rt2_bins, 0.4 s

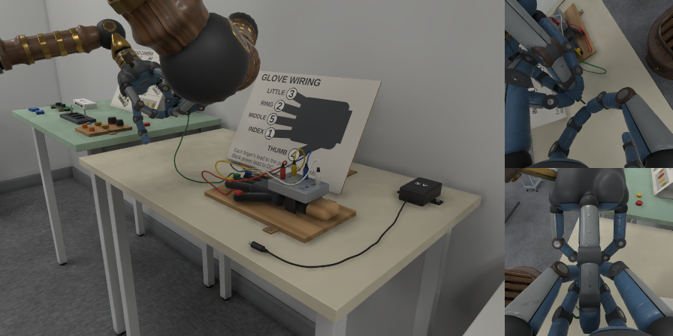R 634 216 194, -19 73 -66, 80 -27 -53, 5, tips 0 -10 179, 12 0 179, -1 15 179, -13 0 179. L 627 248 163, 17 -64 -75, -97 -26 0, 0, tips 0 9 163, 116 0 177, 0 -8 163, -116 0 177. Base. Camera 89 -667 373, 65 69 -33, 73 -69 0

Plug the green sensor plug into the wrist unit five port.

0 139 85 137 122 119 143 255 128 128 128 128 128 128 128 128 128 128 128 128 120 146 136 129 128 127 227 128 138 128 146 128 117 128 118 128 110 128 118 128 128 128
